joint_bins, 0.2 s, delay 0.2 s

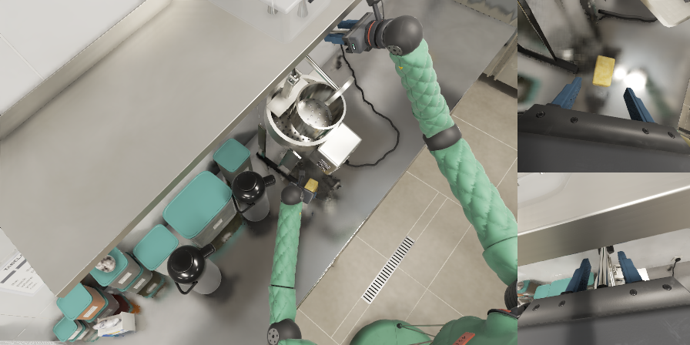R joints 79 37 -19 94 -140 96 18, 902 -432 847, 90 0 -44, 0 -100 -1, 50. L joints 55 6 -65 73 -116 66 -26, 849 -255 108, 9 -54 -84, -99 -15 -1, 77. Torso joints 861. Camera 483 242 1612, 35 -26 -90, -75 -66 -10

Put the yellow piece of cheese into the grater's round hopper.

128 133 130 138 133 135 133 116 127 122 126 118 127 123 124 172 128
